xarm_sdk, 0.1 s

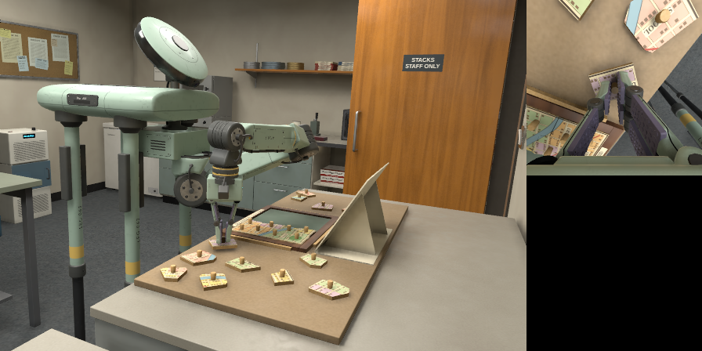R 465 -222 50, 0 0 -100, -90 -44 0, 8. Base. Camera 950 -1096 403, -40 90 -20, 91 41 4
arm.set_servo_cartesian([464.9, -222.0, 49.7, 179.9, 0.1, -63.8])
arm.set_gripper_position(56)
base.move(0.0, 0.0, 0.0)

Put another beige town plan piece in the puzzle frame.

arm.set_servo_cartesian([463.9, -213.0, 71.7, 179.9, 0.1, -68.3])
arm.set_gripper_position(1)
